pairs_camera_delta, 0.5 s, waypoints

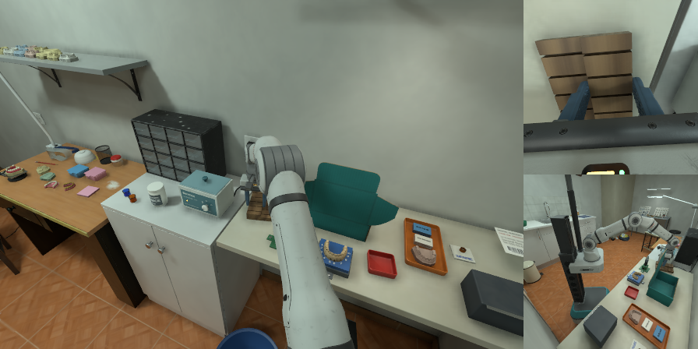R -23 113 1001, 0 83 55, -99 -8 12, 55. Base. Camera 692, 0 -83 -56

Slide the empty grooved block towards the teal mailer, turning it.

position x=+39 y=-24 z=+34 rotation rx=+0.4 ry=-28.0 rz=-19.3 grip=-8
